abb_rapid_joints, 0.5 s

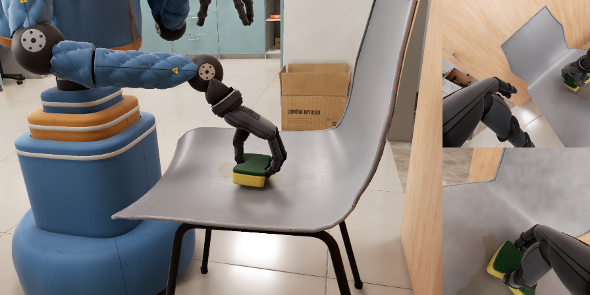R joints 25 22 -30 82 10 -50 27, 559 -221 482, -4 0 -100, 100 8 -4, 44, tips 17 13 124, 26 74 125, 6 73 125, -15 69 122. L joints 28 -4 -47 129 -21 -115 35, 431 19 757, 0 0 -100, -100 0 0, 96, tips 17 13 122, 29 -106 123, 6 -107 125, -18 -107 121. Torso joints 200. Camera 710 -962 823, -28 89 -37, 96 28 -5
T_ROB_R: MoveAbsJ [24.8,21.7,-30.3,82.2,9.7,-50.1,26.7], vmax, fine, tool0;
T_ROB_R: g_MoveTo 44.2;
T_ROB_R: Set_thumb [17.2,12.7,123.8];
T_ROB_R: Set_index [25.9,73.5,125.1];
T_ROB_R: Set_middle [5.6,73.2,124.9];
T_ROB_R: Set_ring [-14.6,69.3,121.6];
T_ROB_L: MoveAbsJ [28.1,-3.9,-47.4,129.5,-20.8,-115.2,35.3], vmax, fine, tool0;
T_ROB_L: g_MoveTo 96.0;
T_ROB_L: Set_thumb [16.9,12.6,122.0];
T_ROB_L: Set_index [29.1,-106.0,123.5];
T_ROB_L: Set_middle [5.6,-106.9,124.6];
T_ROB_L: Set_ring [-18.0,-107.0,121.0];
Set_torso [200.2];

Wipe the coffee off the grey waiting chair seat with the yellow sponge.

T_ROB_R: MoveAbsJ [33.9,17.0,-31.1,68.3,11.2,-44.8,23.4], vmax, fine, tool0;
T_ROB_R: g_MoveTo 29.1;
T_ROB_R: Set_thumb [17.2,20.5,123.9];
T_ROB_R: Set_index [25.9,70.9,124.6];
T_ROB_R: Set_middle [5.6,72.2,124.7];
T_ROB_R: Set_ring [-14.1,67.2,120.6];
